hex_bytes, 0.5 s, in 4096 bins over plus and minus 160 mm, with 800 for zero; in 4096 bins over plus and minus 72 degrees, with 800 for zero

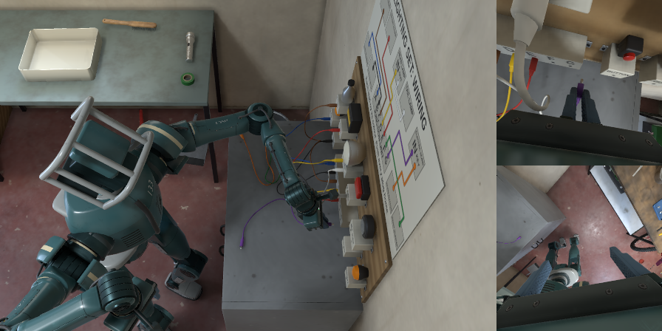R -254 1081 264, 0 100 0, -47 0 -88, 110. L 230 1387 637, 48 88 -3, -3 -1 -100, 10. Base. Camera 2421, -1 85 52, 100 1 0

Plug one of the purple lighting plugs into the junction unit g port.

8008008008008008000007D27278B3800800800FFF800800800
